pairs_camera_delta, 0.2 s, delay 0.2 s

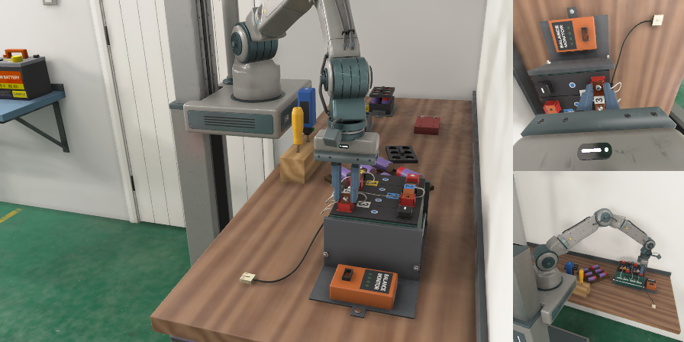R 170 44 958, 6 92 39, -93 -9 35, 20. Base. Camera 583, -6 -91 -40

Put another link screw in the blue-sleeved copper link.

position x=-1 y=-13 z=-6 rotation rx=+0.0 ry=+0.0 rz=-0.1 | base forward=+0 left=+0 turn_left=+0.0
